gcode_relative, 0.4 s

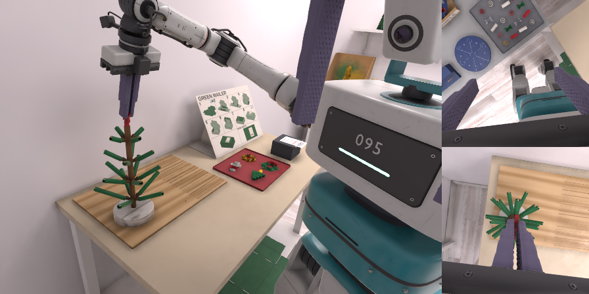R 478 -437 350, 14 -23 -96, -88 -48 -1, 6. L 351 122 503, 0 0 -100, 0 -100 0, 128. Base. Camera 544 249 581, -41 -80 -43, -91 42 8

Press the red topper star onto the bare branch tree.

T1 G91 G1 X-0.4 Y-0.2 Z-7.6 A0.0 B0.0 C0.0 S0.3
